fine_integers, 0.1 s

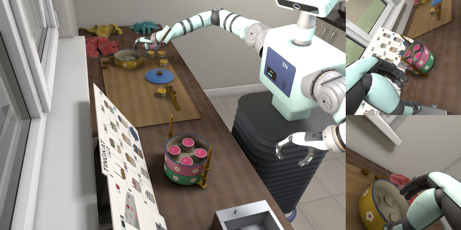R 546 -613 123, 28 -25 -93, 70 -61 37, 53, tips 12 6 104, 18 72 105, 3 72 105. L 316 398 274, 6 -6 -100, -70 71 -9, 38, tips 13 -14 104, 18 -65 105, 4 -65 105. Base. Camera 781 778 796, -24 -74 -62, -96 27 5
54560,-61347,12302,25352,11505,2241,5323,1211,604,10434,1767,7177,10529,305,7199,10529,31571,39826,27443,-11760,28767,-1241,3765,1295,-1440,10433,1772,-6467,10548,362,-6463,10515,0,0,0

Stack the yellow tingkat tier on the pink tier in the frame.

54589,-63834,10832,25519,10640,2235,5334,1216,612,10436,1763,7119,10529,310,7131,10531,31583,39816,27443,-11762,28772,-1240,3777,1309,-1410,10436,1767,-6461,10550,357,-6505,10534,-1,5,0
